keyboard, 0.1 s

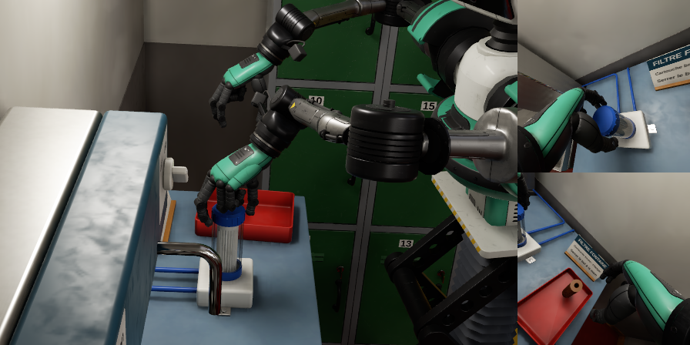R 0 665 1508, 1 100 0, -98 1 -21, 63, tips 15 8 125, 24 85 126, 6 85 125, -10 40 66, -22 40 59. L -14 718 1217, 1 100 1, 92 -1 40, 66, tips 16 -6 124, 24 -87 126, 7 -87 126, -10 -41 66, -22 -39 59. Base. Camera 885, 3 46 89, 100 -5 0

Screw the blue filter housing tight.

L> f1 q13
